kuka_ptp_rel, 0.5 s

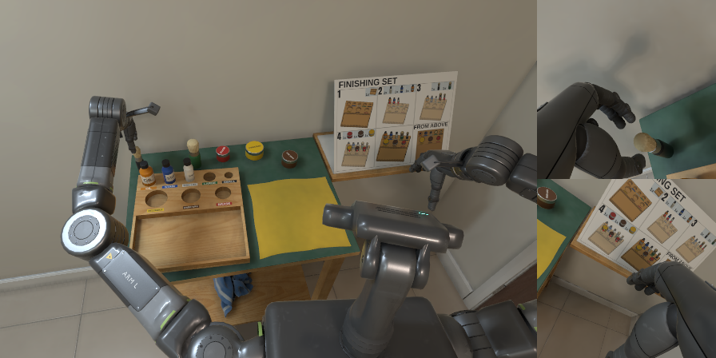R joints 6 126 33 125 105 -64 54, 422 -256 224, 0 0 -100, 100 0 0, 96, tips 15 -12 123, 21 106 124, 4 106 125, -13 107 122, -28 104 102. L joints 107 51 -79 50 73 -70 15, 682 504 127, 0 0 -100, -96 -28 0, 40, tips 15 -19 125, 24 -73 126, 7 -74 126, -10 -40 66, -21 -39 60. Torso joints 167. Base. Camera -89 177 842, 66 -7 -75, -6 -100 5

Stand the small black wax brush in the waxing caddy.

L: PTP_REL {A1 -6.73, A2 1.83, A3 0.45, A4 3.53, A5 -1.15, A6 5.55, A7 2.92}
L: GRIP(18.4)
L: SET_thumb({thumb_x 0.2, thumb_y -7.6, thumb_z 0.1})
L: SET_index({index_x 0.1, index_y 12.8, index_z -0.5})
L: SET_middle({middle_x 0.0, middle_y 9.7, middle_z 0.0})
